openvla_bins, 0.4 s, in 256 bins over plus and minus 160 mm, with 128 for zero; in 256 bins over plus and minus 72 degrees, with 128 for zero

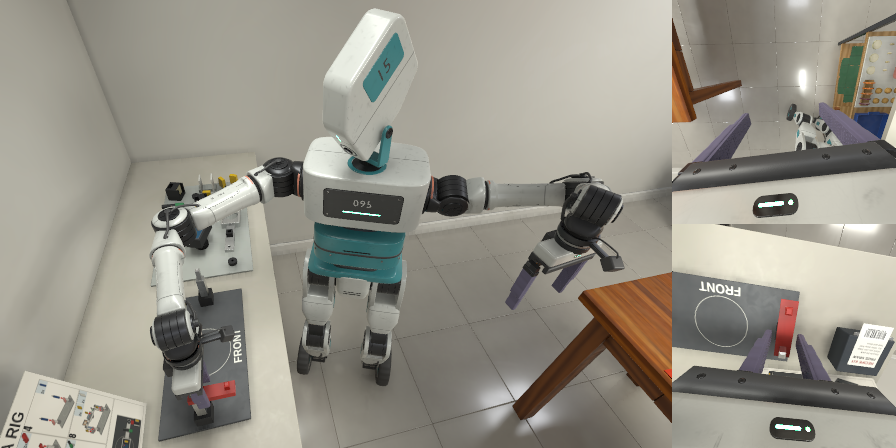R -302 381 813, -4 74 67, 25 66 -71, 46. L 455 159 809, -4 74 67, -93 21 -30, 128. Base. Camera 989, 4 -74 -67

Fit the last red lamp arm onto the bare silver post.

103 82 130 128 120 121 82 128 128 128 128 128 128 255 128 128 128
